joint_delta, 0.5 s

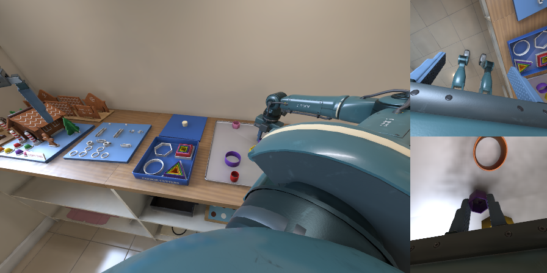R joints 82 110 -99 96 -89 74 -102, 236 -618 32, -1 0 -100, -100 5 1, 29. L joints 123 12 -104 65 -58 98 -129, 511 57 323, 0 0 -100, 0 -100 0, 110. Torso joints 392. Base. Head -46 40. Camera 88 -60 480, 53 -55 -64, -72 -70 0

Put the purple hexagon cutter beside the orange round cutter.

R499500498500500497495510 B500500500
